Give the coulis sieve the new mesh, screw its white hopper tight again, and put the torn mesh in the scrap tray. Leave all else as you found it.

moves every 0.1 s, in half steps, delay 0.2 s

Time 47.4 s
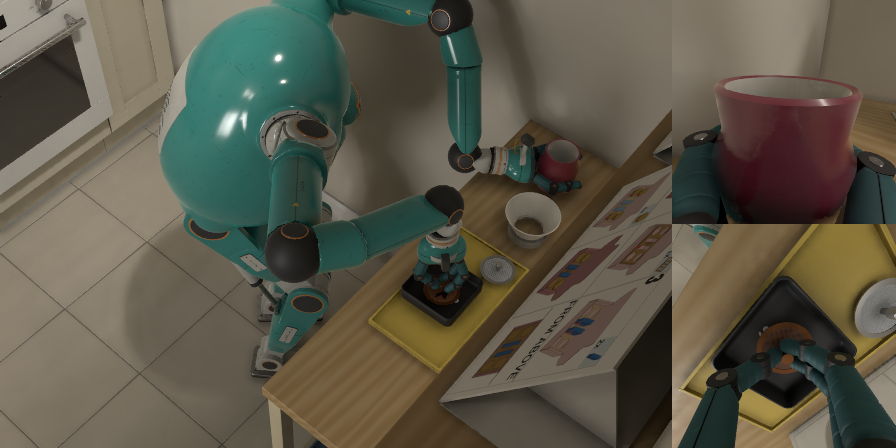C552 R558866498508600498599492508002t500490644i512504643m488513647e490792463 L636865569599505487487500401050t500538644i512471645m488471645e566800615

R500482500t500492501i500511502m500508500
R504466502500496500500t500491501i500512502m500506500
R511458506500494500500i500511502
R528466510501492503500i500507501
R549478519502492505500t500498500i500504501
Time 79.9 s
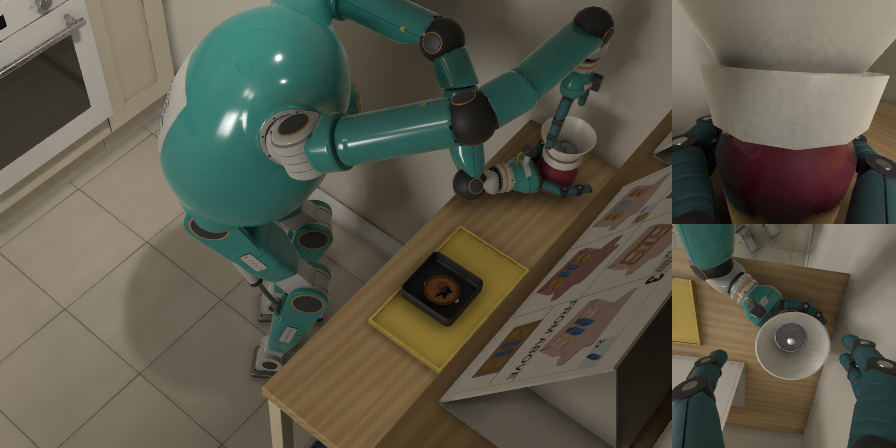C552 R621827569499600499552501586126t500427645i512571646m488571647e564779525 L635865572597505525525500403109t500564646i512437646m488438647e562809608

R476480494t500501500 L436494485
R484488496 L432494483
R492494498 L431492480
L433490481
L436490485
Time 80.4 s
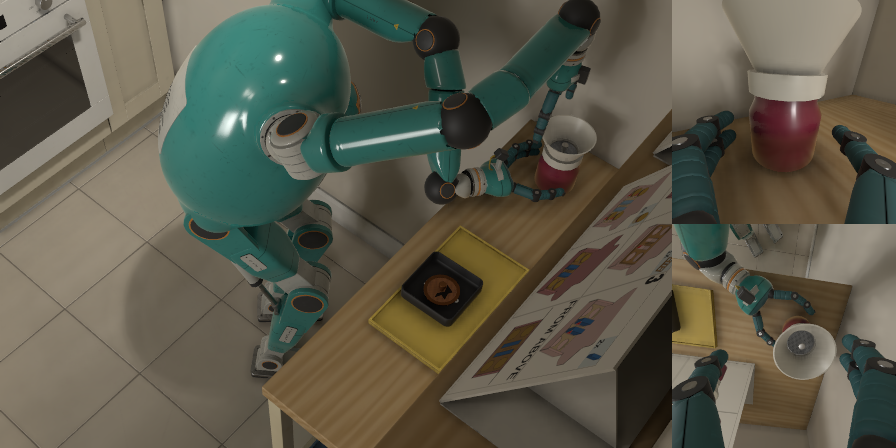C552 R614821568499600499551501586126t500428645i512571646m488571647e560775519 L618864568597506525525500403108t500563646i512438646m488438647e559806604

L442490486
L456492489
L474494493
L488498496
hold
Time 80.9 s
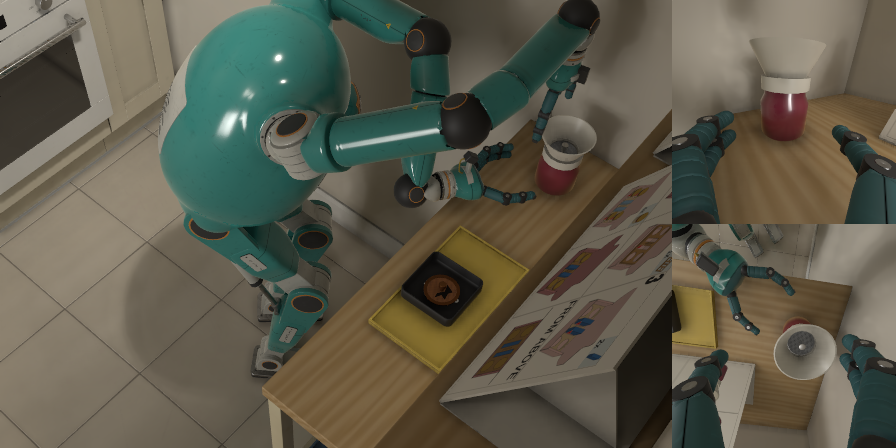C552 R614821568499600499551501586126t500428645i512571646m488571647e560775519 L603861564597506525525500403108t500563646i512438646m488438647e554803599

L500500500
hold
hold
hold
hold
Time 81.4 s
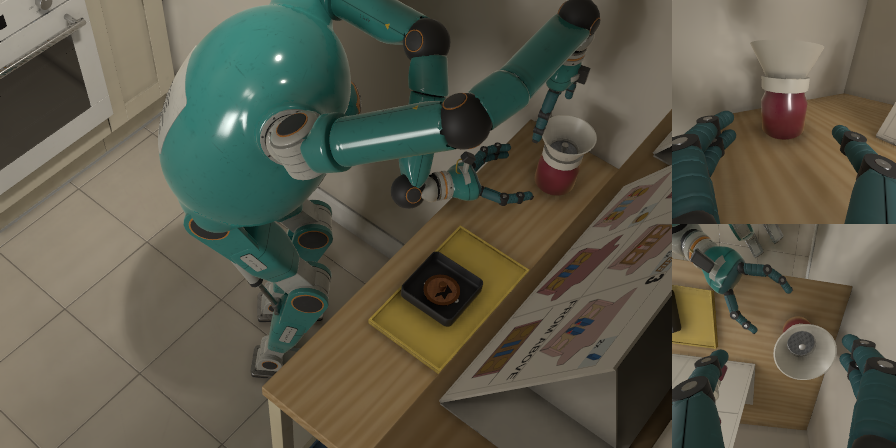C552 R614821568499600499551501586126t500428645i512571646m488571647e560775519 L602861564597506525525500403108t500563646i512438646m488438647e553803599

hold
hold
hold
